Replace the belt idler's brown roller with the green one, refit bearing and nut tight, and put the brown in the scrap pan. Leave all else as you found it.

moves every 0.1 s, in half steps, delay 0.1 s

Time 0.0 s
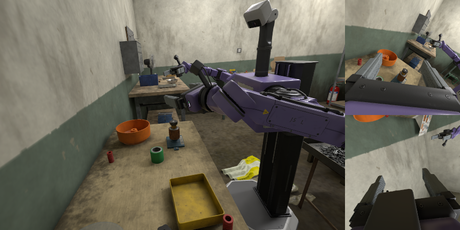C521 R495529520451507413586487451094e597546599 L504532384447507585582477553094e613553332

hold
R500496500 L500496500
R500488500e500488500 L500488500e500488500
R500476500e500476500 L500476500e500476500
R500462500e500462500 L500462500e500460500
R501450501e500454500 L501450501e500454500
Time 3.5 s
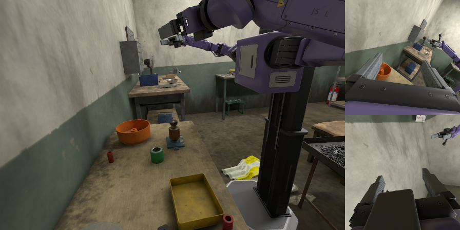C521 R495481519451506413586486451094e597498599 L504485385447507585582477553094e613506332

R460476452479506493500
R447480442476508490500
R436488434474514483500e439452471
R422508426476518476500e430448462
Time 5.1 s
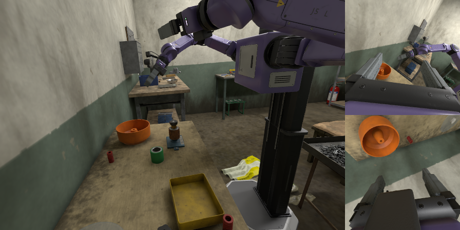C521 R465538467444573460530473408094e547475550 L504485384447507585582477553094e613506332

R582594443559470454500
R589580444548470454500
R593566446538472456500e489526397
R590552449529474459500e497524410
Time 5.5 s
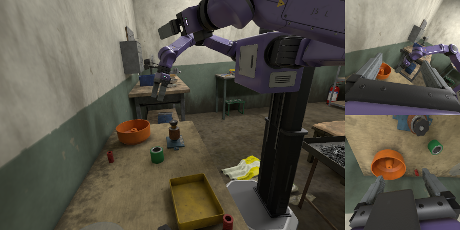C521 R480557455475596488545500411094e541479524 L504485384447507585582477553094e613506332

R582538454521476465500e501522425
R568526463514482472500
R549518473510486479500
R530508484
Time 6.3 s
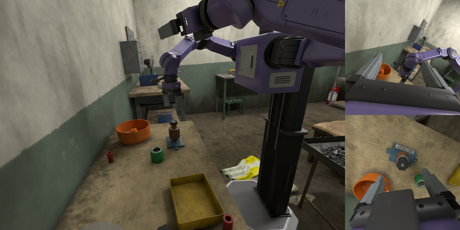C521 R496565446500600500559500419094e542483512 L504485384447507585582477553094e612506332

R500522500500500500468
R500546500
R500572500
R499580501
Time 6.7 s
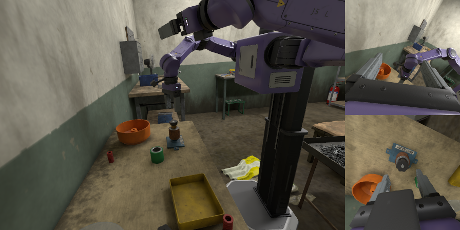C521 R496569446500600501559500419062e541487511 L504485384447507585582477553094e612506332

R500578500
R500568500
R500558500
R500548500
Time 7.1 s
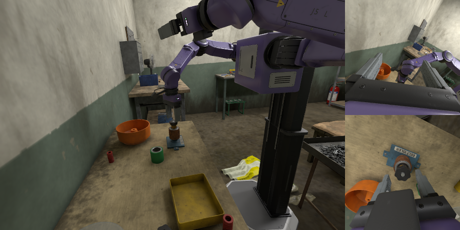C521 R496583446500600501559500419062e539494509 L504485384447507585582477553094e612506332

R500532500
hold
hold
R501498501500500500460
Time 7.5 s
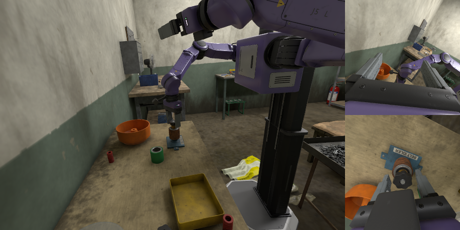C521 R496588446500600500559500419062e539497509 L504485384447507585582477553094e612506332

R501498501500500500460
R500500500500500500460
R500500500500500500490
R500500500500500500490
R500500500500500500490
hold
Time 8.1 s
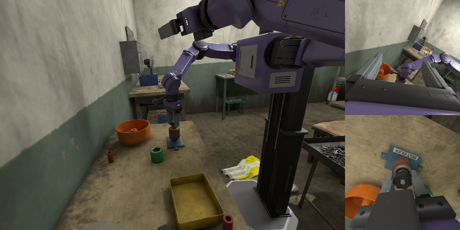C521 R496588446500600501559500419043e539497509 L504485384447507585582477553094e612506332

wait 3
R500500500500494500500
R500500500499482499500
R500500500499444499500
R500500500500402500500e500500503
R500500500499372499500
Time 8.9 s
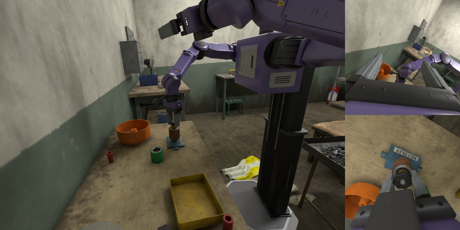C521 R496588446500600500567500426043e539497509 L504485384447507585582477553094e612506332

R500500500499362499500
R500500500499362499500
R500500500500362500500
R500500500500362500500
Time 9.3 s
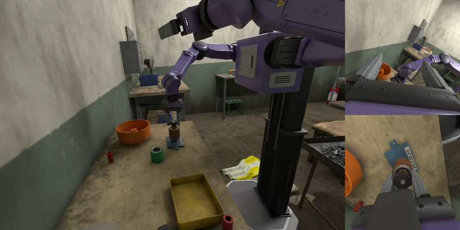C521 R496588446500600500600500494043e539498510 L504485384447507585582477553094e613506332

R500500500500362500500e499502499
R501500501500362500500
R501500501501362499500
R501500501501362499500
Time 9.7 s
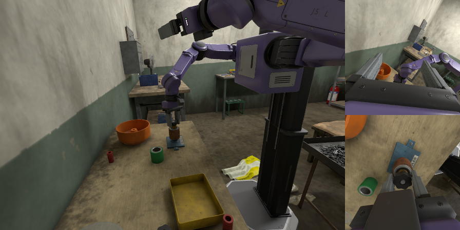C521 R496588446499600500564501577043e538499511 L504485384447507585582477553094e613506332

R501500501501362499500
R501500501500362500500
R501500501500370500500
R501500501500408500500
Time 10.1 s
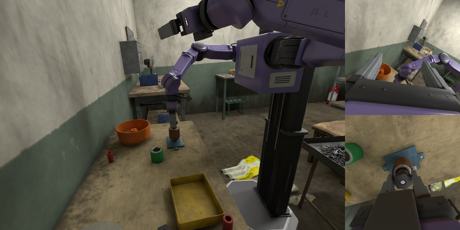C521 R496588446500600500497500600043e538499511 L504485384447507585582477553094e613506332

R501500501501452499500
hold
hold
hold
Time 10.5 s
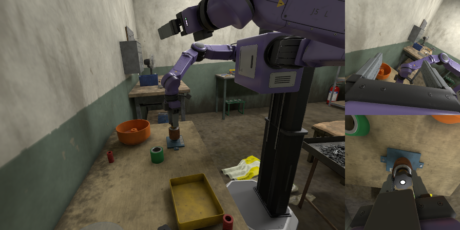C521 R496588446500600500457500590043e538500511 L504485384447507585582477553094e612506332

R501500501500506500511
R501500501500518500500
R501500501500556500500e501492496
R500498500500594500500
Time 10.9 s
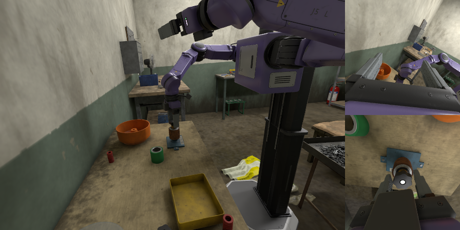C521 R496588446500600499460501592054e538500512 L504485384447507585582477553094e612506332

R500498500500622500500
R500500500501632499500
R501500501501634499500
R501500501500634500500
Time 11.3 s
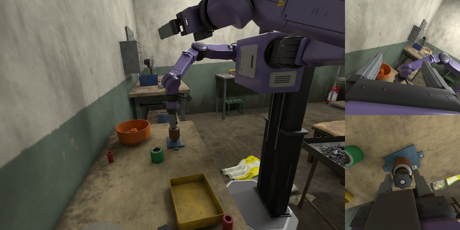C521 R496588446500600500522500597054e538499511 L504485384447507585582477553094e613506332

R499500501500634500500
R499500501500634500500e503492494
R500500500500634500500
R500498500500634500500
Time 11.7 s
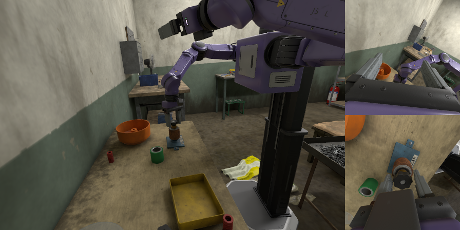C521 R496588446500600500586500551054e538499510 L504485384447507585582477553094e613506332

R500498500500634500500
R500500500500634500500
R500500500500634500500
R500500500500634500500
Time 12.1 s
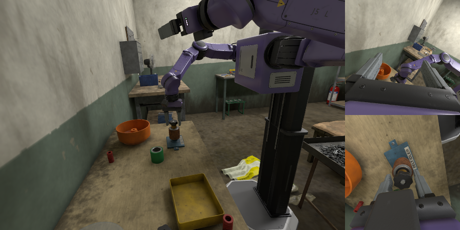C521 R496588446500600500596500473054e539498510 L504485384447507585582477553094e612506332

R500498500500634500500e503490491
R501500501500634500500
R501500501501634501500
R501500501500634500500
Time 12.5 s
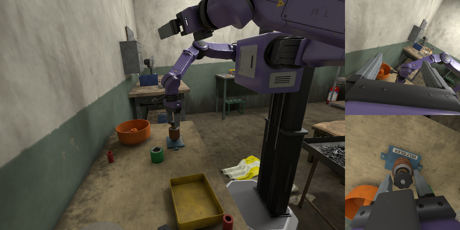C521 R496588446500600500547500412054e539496509 L504485384447507585582477553094e612506332

R500500500500634500500
R499500501500634500500
R500500500500634500500e504490487
R500498500500634500500
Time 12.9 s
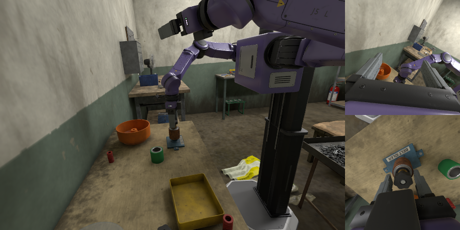C521 R496588446500600500460500408054e540495508 L504485384447507585582477553094e612506332

R500498500500634500500
R501500501500634500500
R500500500500634500500
R500500500500634500500
